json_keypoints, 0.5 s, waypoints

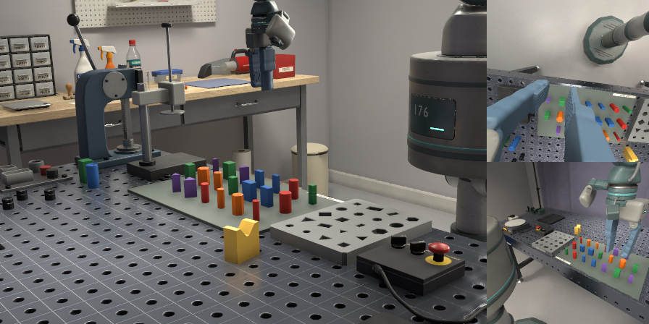R 406 -342 235, -1 0 -100, -7 100 0, 33. Base. Camera 1147 1090 425, -41 -88 -24, -90 43 -4
{"arm": {"points": [407.6, -341.9, 355.4, 408.0, -368.2, 235.3, 404.3, -315.5, 235.4]}, "base": [0.0, 0.0, 0.000]}

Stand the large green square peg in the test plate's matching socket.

{"arm": {"points": [522.7, -309.6, 247.5, 526.7, -334.9, 127.4, 517.4, -282.9, 127.7]}, "base": [0.2, -0.1, 0.000]}
